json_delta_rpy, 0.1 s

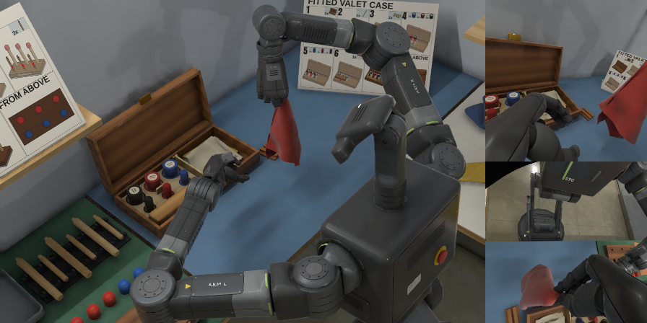R 469 -153 334, 33 -27 -91, -69 58 -42, 0, tips 16 43 124, 28 49 125, 6 44 124, -10 43 56, -22 42 51. L 483 -17 169, -19 -76 -62, -96 28 -5, 36, tips 15 -22 124, 24 -72 125, 6 -72 125, -10 -40 67, -21 -39 60. Base. Camera -484 926 1496, 51 -51 -69, -73 -68 -5

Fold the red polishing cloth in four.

{"right": {"position": {"x": -0.6, "y": -0.4, "z": -1.4}, "rotation": {"roll": -0.3, "pitch": -0.4, "yaw": 0.0}}, "left": {"position": {"x": 1.4, "y": -8.9, "z": -3.3}, "rotation": {"roll": -2.0, "pitch": 1.1, "yaw": 1.4}}}
